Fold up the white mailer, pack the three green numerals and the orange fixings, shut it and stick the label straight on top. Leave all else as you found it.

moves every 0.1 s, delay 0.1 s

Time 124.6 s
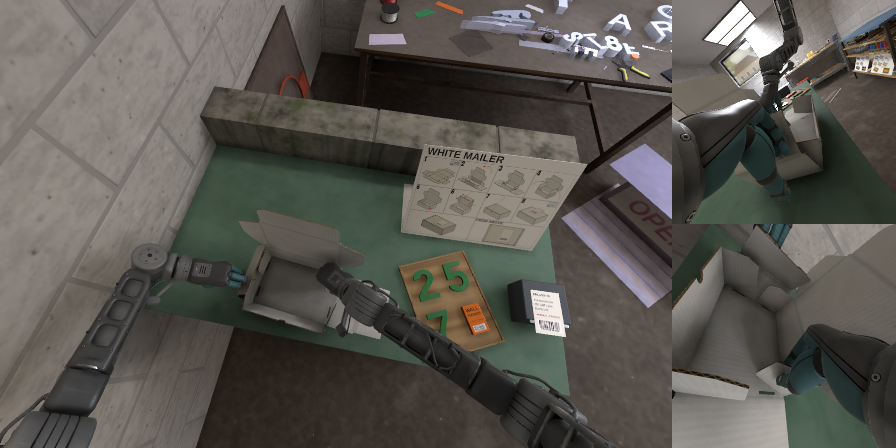C565 R494704301503598517425491566000t514540623i517551625m507545563r490543555e585642228 L431694295540591495408540503033t496503622i520460610m505451610r490460566e390628220 E495566

Li500494505m499492506
Lt501495502i500495504m498494505
Rt507534481 L501501500t501495502i500496504m499499503
L502502500t500498500i500497503m499505501
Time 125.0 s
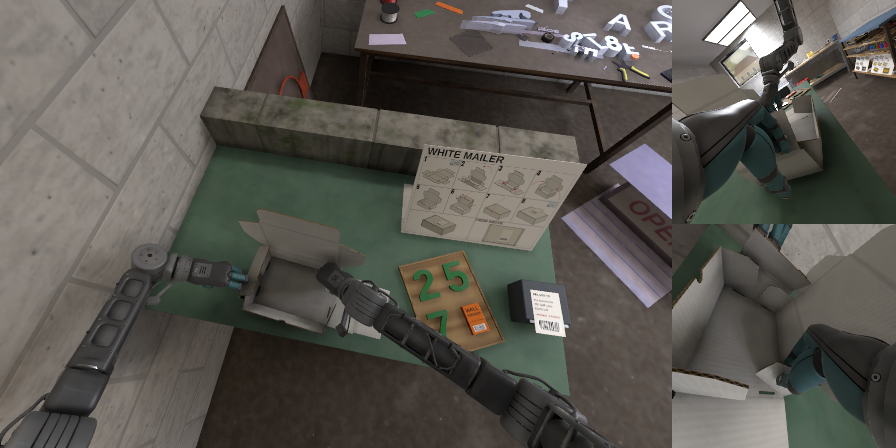C565 R494704301503598517425491566000t514540623i517551625m507545563r490543555e585642227 L431694295540591495409540503034t497498624i520453616m504444616r490460566e390628220 E495566

Lt499504499i500497503m500506501
Li500497503m501506500
Lt500502499i500497503m501504501
Lt500502499i501496503m501497503
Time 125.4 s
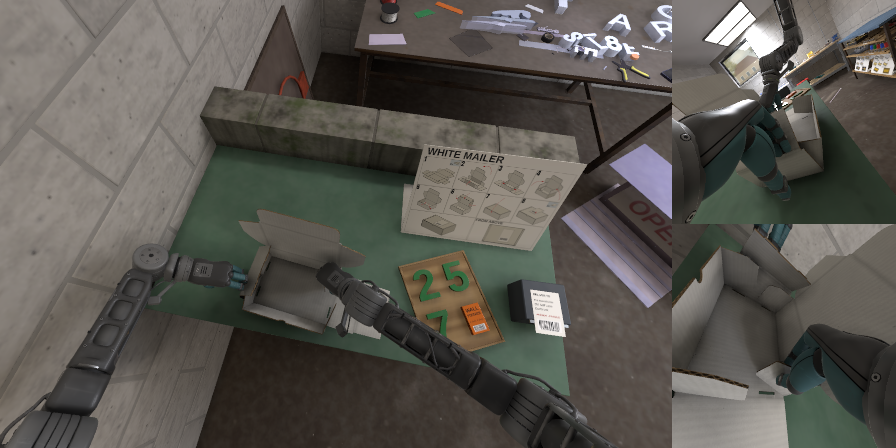C565 R494704301503598517425491566000t514540623i517551625m507545563r490543555e585642227 L431694295540591495409540503035t496501623i520450619m504452617r490460566e390628220 E495566

L500501500t500501499i502494503m500493505
Lt500498501i502493504m500492505
Lt501495501i502493503m500494504
Lt501496501i500494503m500496503
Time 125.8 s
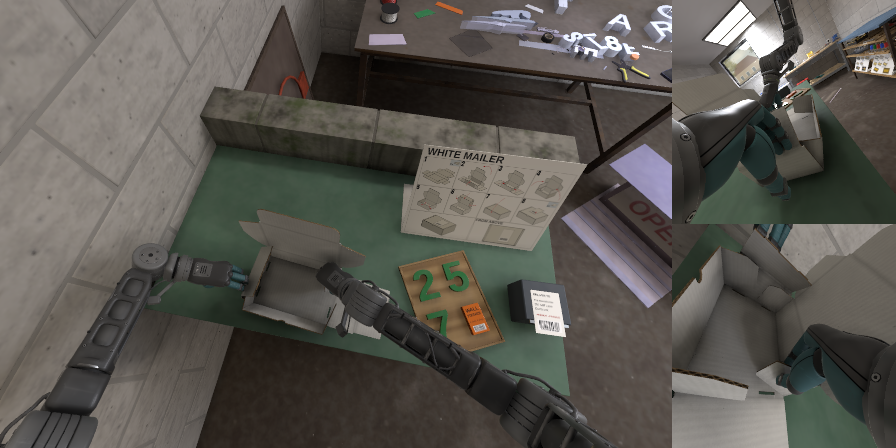C565 R494704301503598517425491566000t514540623i517551625m507545563r490543555e585642227 L431694295540591495409540503040t497499623i522444623m504443623r490460566e390628220 E495566

Lt500501500i498495503m500497503
Lt500501500i498497501
Li497498502
Lt499502499i498498501
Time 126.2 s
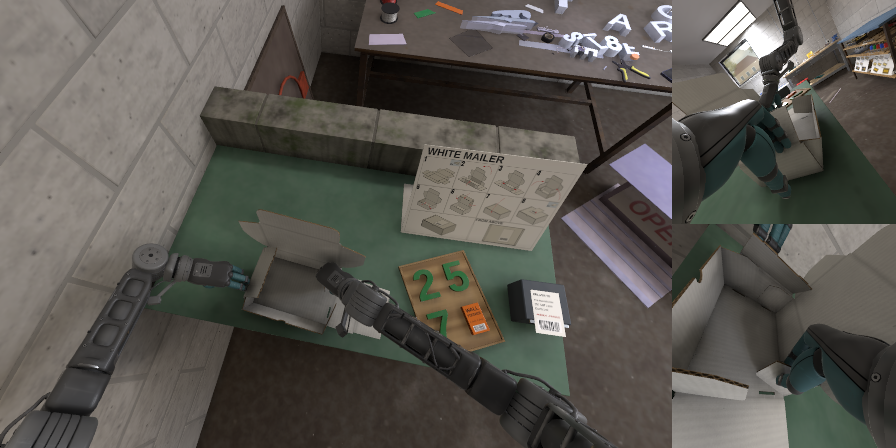C565 R494704301503598517425491566000t514540623i517551625m507545563r490543555e585642228 L431694295540591494409540503043t497499623i520441625m504440626r490460566e391628220 E495566

Lt499502499i499499501
R499503498 Lt500501500i502498501
R498504497 Lt500499501i503498501
R499504497 Li503498500
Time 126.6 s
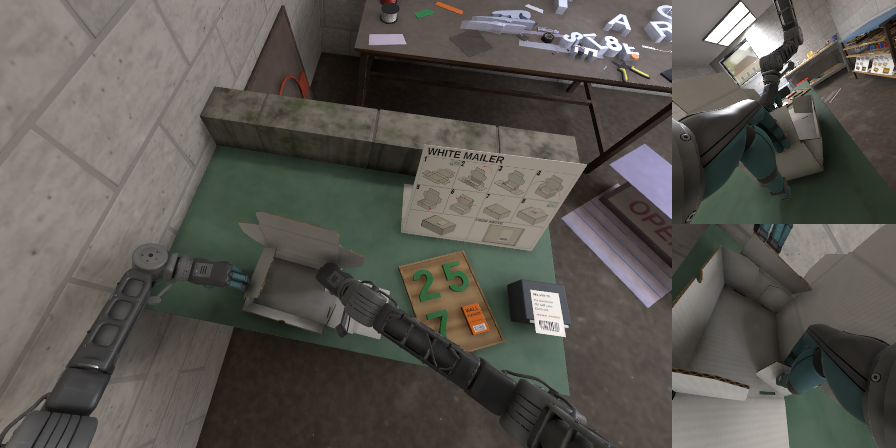C565 R494704301503598517425491566000t514540623i517551625m507545563r490543555e585642227 L431694295540591495409540503045t497501623i521440626m504440626r490460566e391628220 E495566

R499503498 Lt500502499i503498499
Lt499503499
Lt500502499i500499499
Lt500499500i498499500
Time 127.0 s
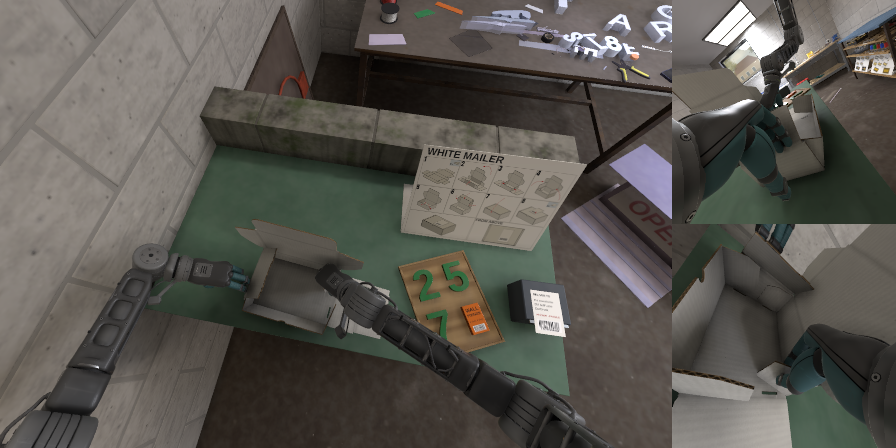C565 R493705300503598517425491566000t514540623i517551625m507545563r490543555e585642227 L431694295540591495409540503047t496502622i523440625m504440626r490460566e391628220 E495566

Li497502501
Lt500497501i497506500
R500503499
R500507499 Lt500499500i499502500
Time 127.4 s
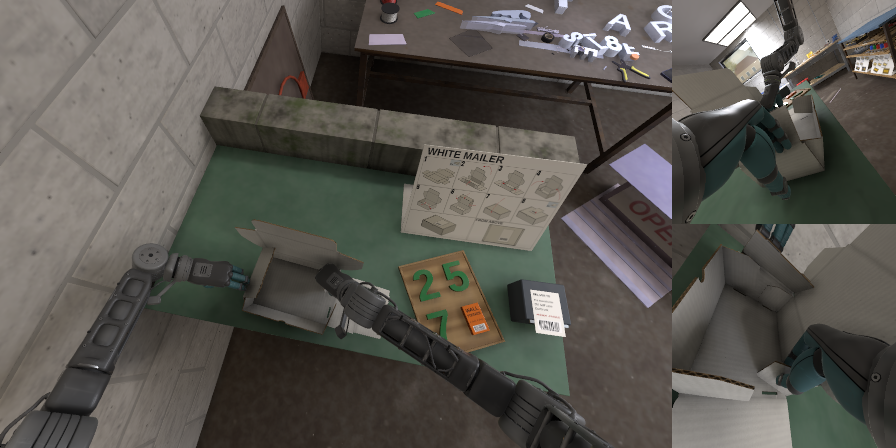C565 R493705300503598518425491566000t514540623i517551625m507545563r490543555e585642227 L431694295540591495409540503041t496499623i520445624m504441625r490460566e390628220 E495566

R500511499 Lt500502499i500497501
R501514499499500500500 Li502492502m499499499
R502516498 Lt500500501i503491502m499498499
R503516497 Lt501497501i504491502m499499500
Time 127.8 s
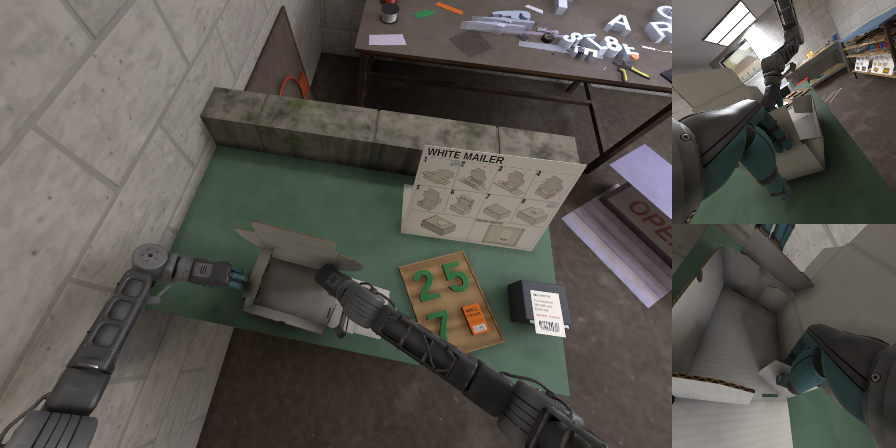C565 R492706301502598518426489566000t515541623i517552625m507545563r490543555e584642227 L431694295540591495408540503044t496501623i521443625m504440625r490460566e391628220 E495566

R504516496 Lt501497501i504491502m500500501
R504517496 Lt500501500i502491502
Lt500501500i500490502
Lt499502500i498490502
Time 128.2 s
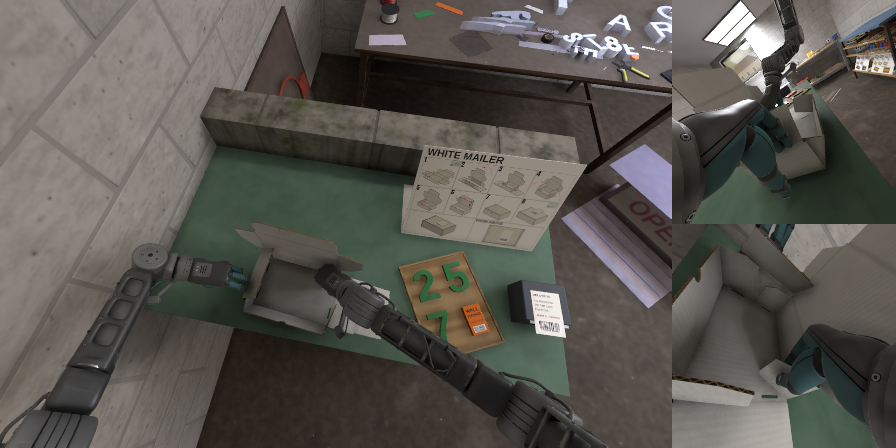C565 R492706301502598519426489566000t515541623i517552626m507545563r490543555e584642226 L431694295540592495408540503044t497500623i522441625m504440626r490460566e391628220 E495566

Lt499502499i498489502
Lt499503499i497489502
Li497490502
Lt495512495i498490502
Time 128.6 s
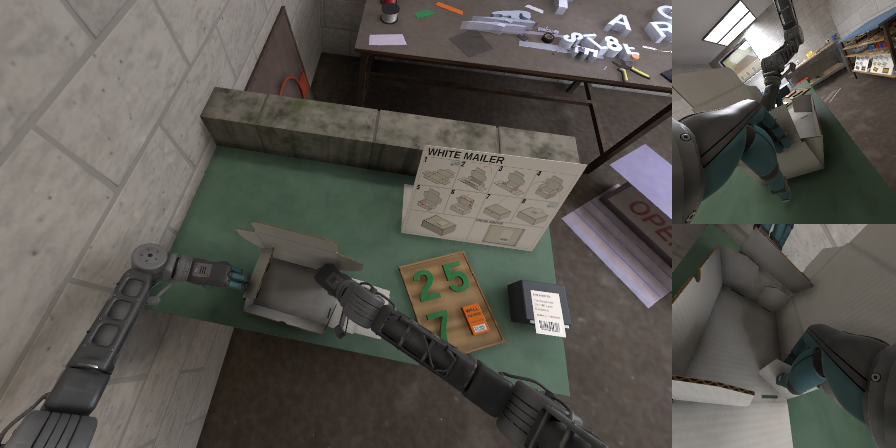C565 R492706301502598519426489566000t515541623i517552626m507545563r490543555e584642226 L431694295540592495408540503047t496503622i519440625m504440626r490460566e390628220 E495566

Lt494520491i500490503
Lt495520490i503490503
Lt498514492i504490502
Lt499506496i504492501
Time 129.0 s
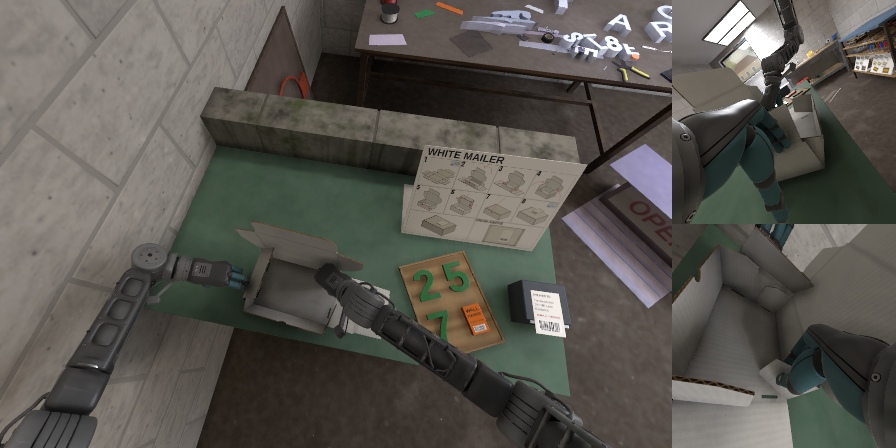C565 R492706301502598519426489566000t515541623i517552626m507545563r490543555e584642226 L431694296540592495408540503069t490524612i521440626m504440626r490460566e390628220 E495566

Li503493501
Li502494501
Li500494501
Li498495501
Li497495502
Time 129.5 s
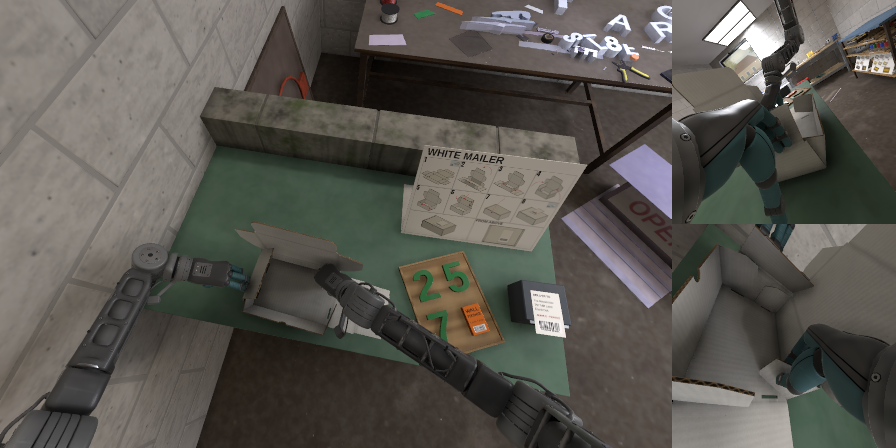C565 R492706301502598519426489566000t515541623i517552626m507545563r490543555e584642226 L431694295540592495408540503071t489526611i522440624m504440626r490460566e390628220 E495566

Li497497502
Li498498501
Li499496501
Lt519504503i499496501
hold
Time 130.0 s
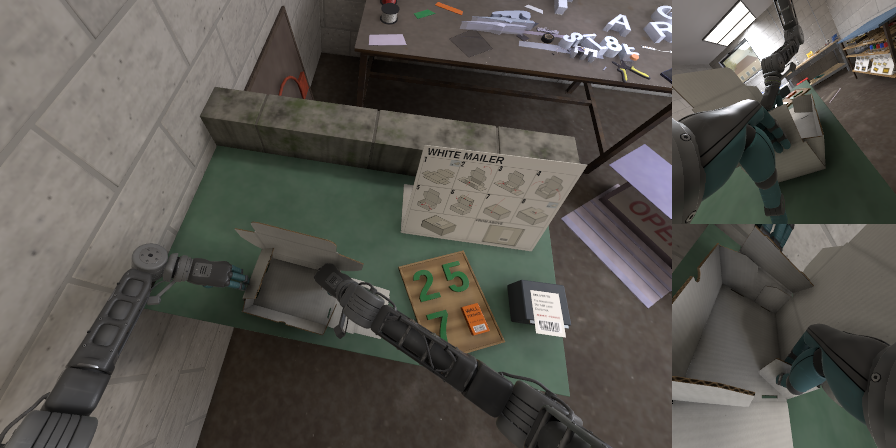C565 R492706301502598519426489566000t515541623i517552626m507545563r490543555e584642226 L431694295540591495409540503070t490526611i519442625m504440626r490460566e390628220 E495566

Lt519504502i500496502
Lt518503500i501495502
Lt514502500i502495502
Lt509502499i502494501
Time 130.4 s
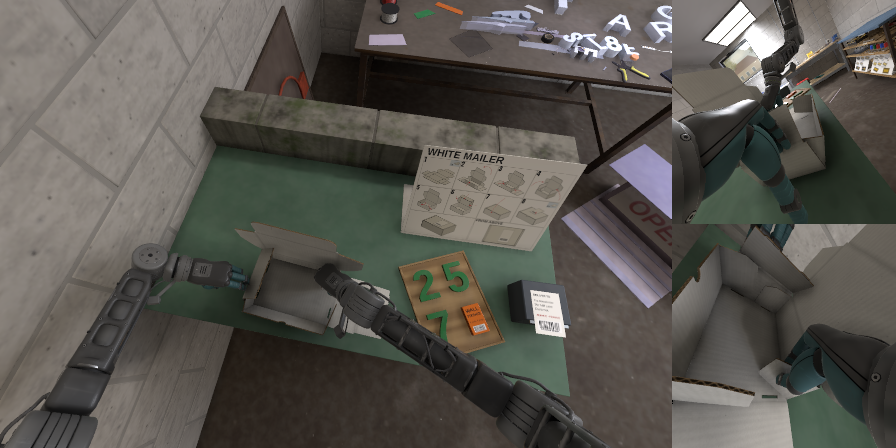C565 R492706301502598519426489566000t515541623i517552626m507545563r490543555e584642226 L431694295540591495409540503075t518531614i519442626m504440626r490460566e390628220 E495566

hold
Li500494500
Li499494500
Li498494501
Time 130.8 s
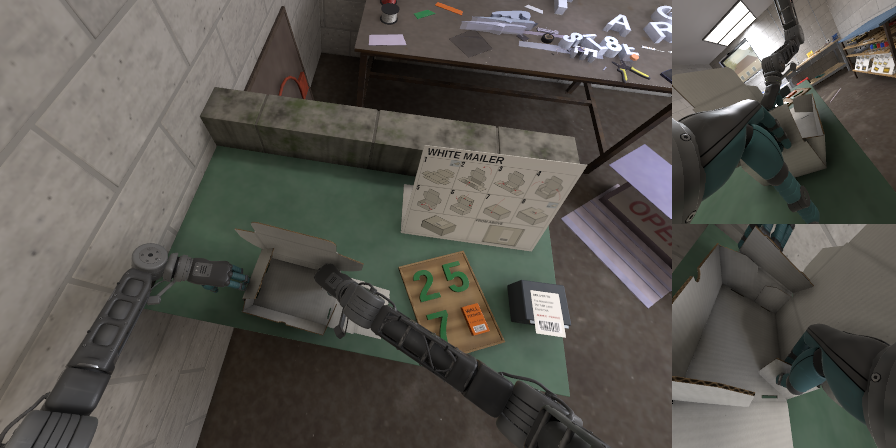C565 R492706301502598519426489566000t515541623i517552626m507545563r490543555e584642226 L431694295540592495408540503076t523532614i520441625m504440626r490460566e391628220 E495566

Li498494502
Li498498502
Li499500501
L502501499500498499500i500500501
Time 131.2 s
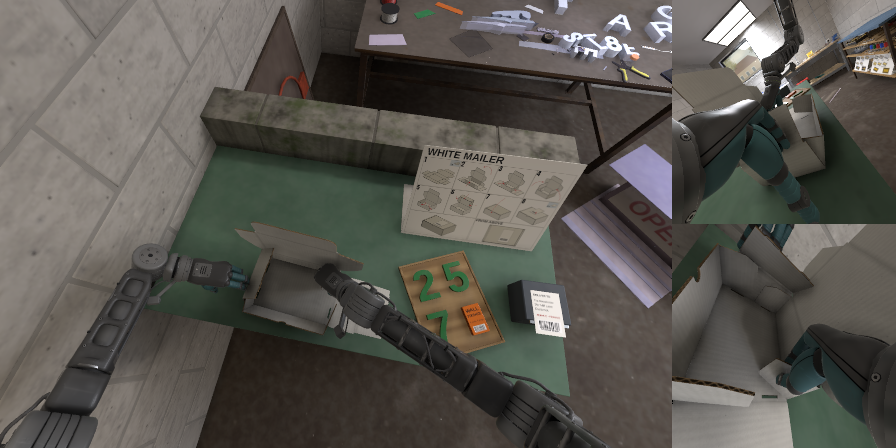C565 R492706301502598519426489566000t515541623i517552626m507545563r490543555e584642226 L431694295540591495408540503076t523532614i518442625m504440626r490460566e390628220 E495566

L501500498499491499500i502498501
L500500497499484498500i503496501
L500499496499481498500i503494501
L501499496499481498500i502493501
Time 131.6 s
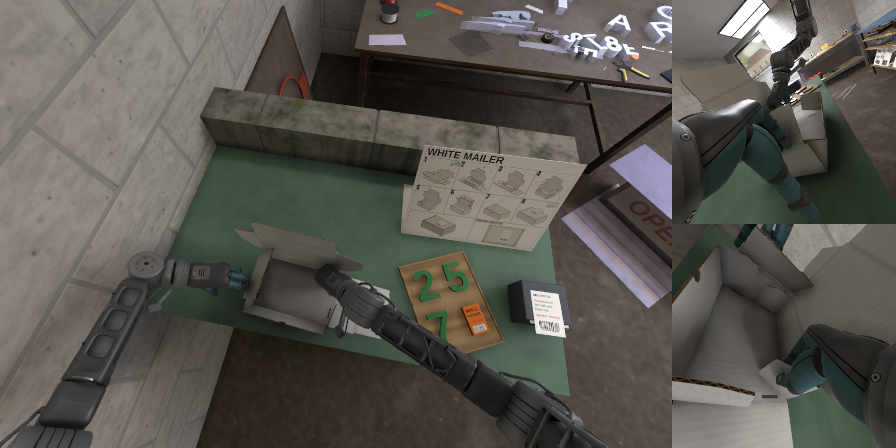C565 R492706301502598519426489566000t515541623i517552626m507545563r490543555e584642226 L431694295542591501410542486075t523532614i521443625m504440626r490460566e389629212 E495566

L501499497498481498500i500491502
L501499497497481498500i498490502
L501500497497481498500i497491502
L502500496498481498500i497495502e500498474
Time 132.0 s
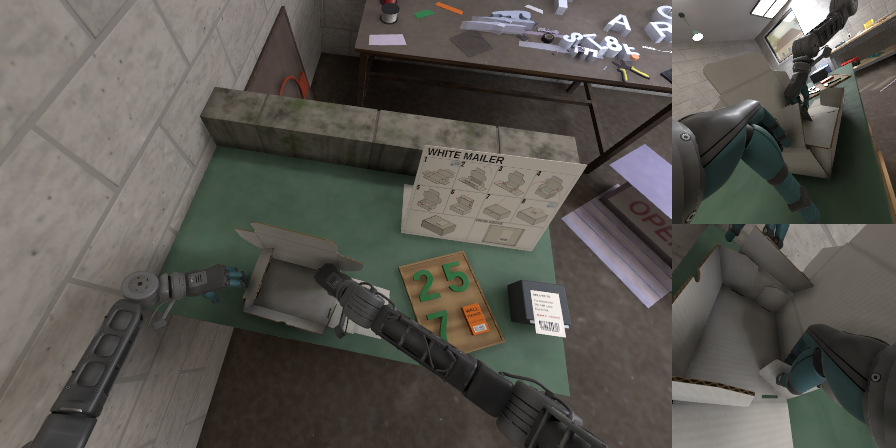C565 R492706301502598519426489566000t515541623i517552626m507545563r490543555e584642226 L431693295543590510419543461078t523532614i519437626m504440626r490460566e389629201 E495566

L502500496498481498500i497500501
L502500496498481499500i499505500
L502501497498481499500i501509498
L502500497498481499500
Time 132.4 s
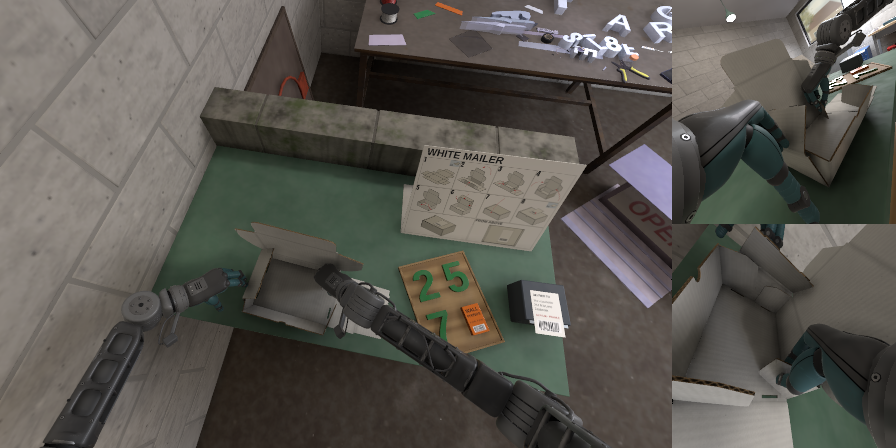C565 R492706301502598519426489566000t515541623i517552626m507545563r490543555e584642226 L432693294541589518433543440076t523532614i517441626m504440626r490460566e390628190 E495566

L501500497498481499500
L501500496498481500500
L501500496498481500500
L502500496499482500500
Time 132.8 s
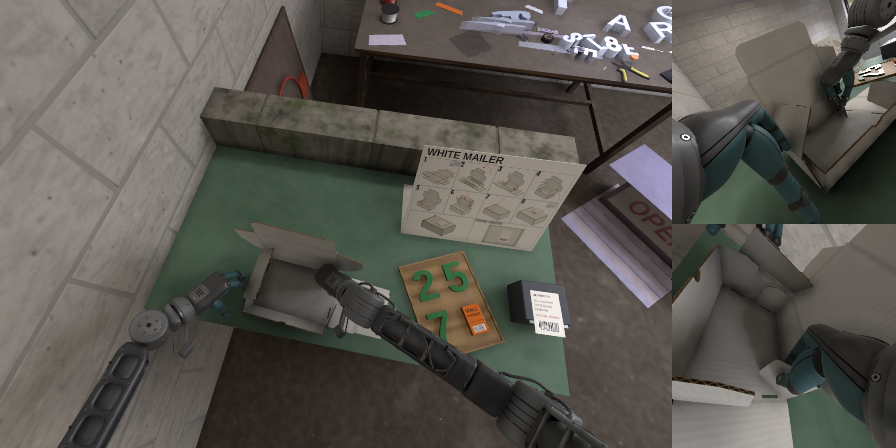C565 R492706301502598519426489566000t515541623i517552626m507545563r490543555e584642227 L432693293536590525449542424074t523532614i518445625m504440626r490460566e391627183 E495566

L502501496501482500500e502496484
L503501496502481500500e504497484
L503500497503481499500e517504481
L505499497503482499500
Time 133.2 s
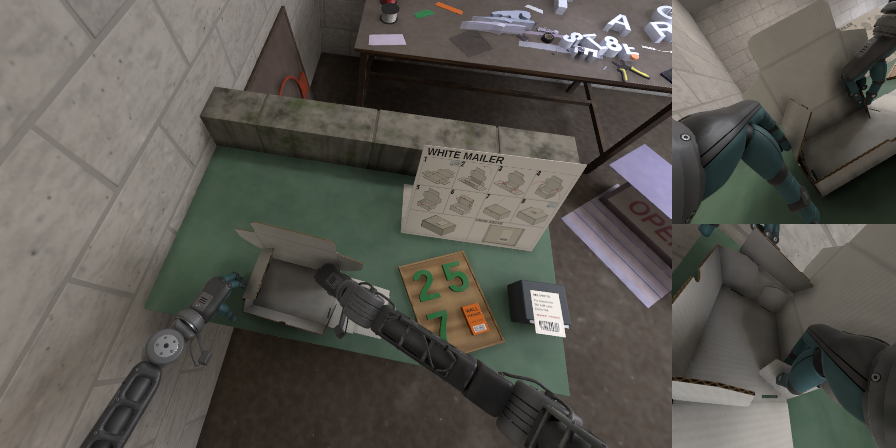C565 R492706301502598519426489566000t515541623i517552626m507545563r490543555e584642226 L433693293528589536474543414074t523532614i518445625m504440626r490460566e395626174 E495566

L505500497503482500500
L503501498502483500500
L502502505501490500500
L502501511
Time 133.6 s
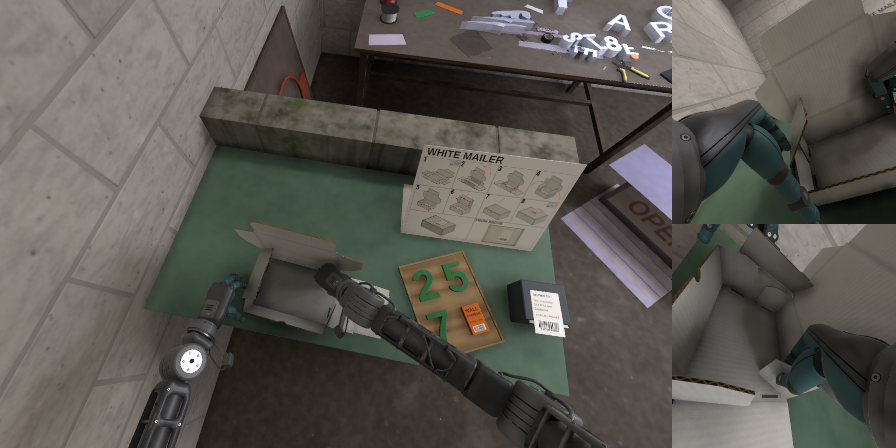C565 R492706301502598519426489566000t515541623i517552626m507545563r490543555e584642227 L434693293520587544493546412074t523532614i518445625m504440626r490460566e415632166 E495566

L502500513
L503500511
L503500510t499500500
L503500510
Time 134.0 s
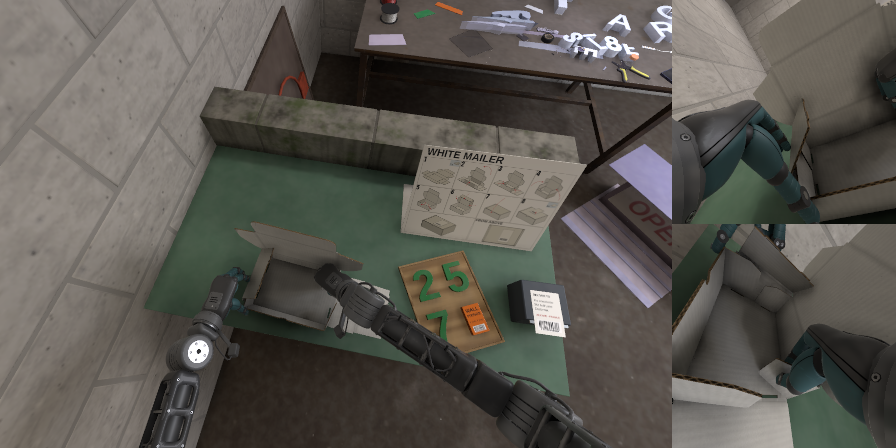C565 R492706301502598519426489566000t515541623i517552626m507545563r490543555e584642227 L436693299520588544494546411074t524532614i518445625m504440626r490460566e422637170 E495566

L503501509t499499500
L502501508t502499500
L502500506t504499501
L501500504t504498502e500501504
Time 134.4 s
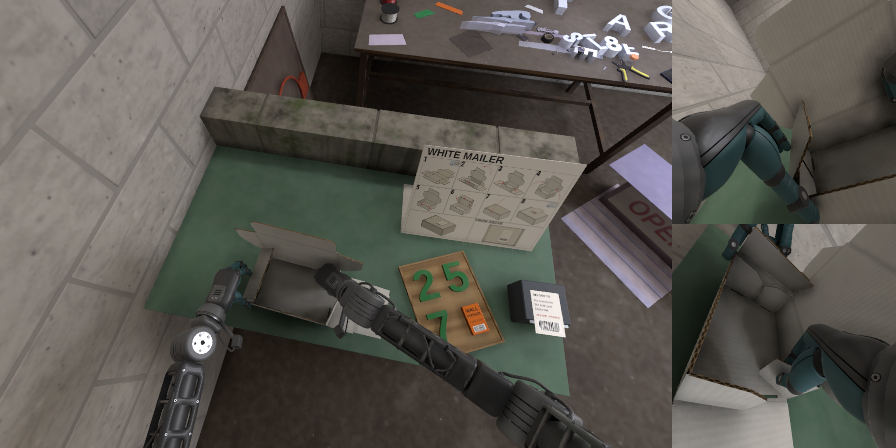C565 R492706301502598519426489566000t515541623i517552626m507545563r490543555e584642226 L437693302519588544493546411073t525531614i518445625m504440626r490460566e424638173 E495566

Lt504498501e498500503
L501500501t502500499
Lt501503497
Lt505503498
